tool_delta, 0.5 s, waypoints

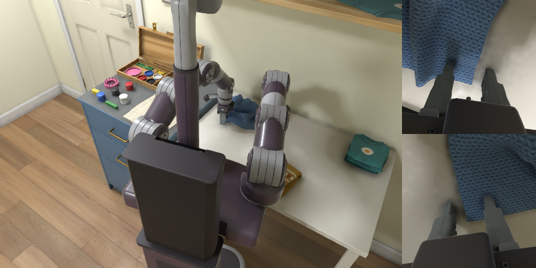R 306 977 1103, 0 100 8, -1 -8 100, 37. L 118 977 1159, 2 100 7, -30 7 -95, 37. Base. Camera 1751, 0 68 73, 100 0 0

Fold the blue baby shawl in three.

R501506503501500500485 L500494502500500500482 B500500500
